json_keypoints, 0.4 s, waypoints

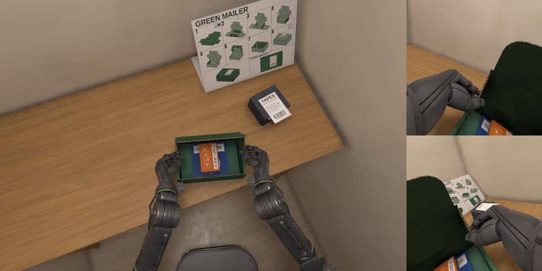R 561 -109 965, 64 57 -52, 67 -74 2, 6, tips 15 32 105, 17 52 107, 3 49 108, -10 40 101, -23 40 92. L 563 112 966, 63 -58 -51, -68 -73 -1, 7, tips 17 -28 105, 19 -50 107, 4 -46 107, -10 -39 102, -23 -40 92. Base. Camera 336 45 1788, 34 -3 -94, -9 -100 0
{"right": {"points": [484.6, -176.7, 1027.3, 552.7, -99.2, 964.7, 570.1, -118.5, 965.1], "thumb": [14.6, 31.7, 105.0], "index": [16.6, 51.6, 107.1], "middle": [3.3, 48.9, 107.8], "ring": [-10.4, 39.8, 100.9], "little": [-23.3, 39.8, 92.0]}, "left": {"points": [487.5, 181.9, 1027.6, 554.2, 102.4, 965.9, 572.5, 122.0, 966.2], "thumb": [16.9, -28.5, 105.3], "index": [18.9, -49.7, 107.4], "middle": [3.9, -45.9, 107.4], "ring": [-10.1, -39.3, 101.6], "little": [-23.5, -40.2, 91.8]}, "base": [0.0, 0.0, 0.000]}

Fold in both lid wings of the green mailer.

{"right": {"points": [486.0, -172.7, 1020.4, 553.1, -95.5, 956.9, 566.8, -110.0, 956.9], "thumb": [13.4, 47.6, 99.4], "index": [16.5, 36.5, 102.1], "middle": [3.8, 39.2, 103.3], "ring": [-10.2, 39.0, 101.5], "little": [-22.7, 39.9, 91.9]}, "left": {"points": [488.7, 177.9, 1020.4, 554.8, 99.2, 957.7, 568.8, 113.5, 957.7], "thumb": [14.6, -47.6, 98.5], "index": [16.8, -32.9, 102.2], "middle": [3.7, -40.6, 104.5], "ring": [-10.0, -39.1, 101.6], "little": [-23.4, -40.2, 91.8]}, "base": [0.0, -0.1, -0.001]}
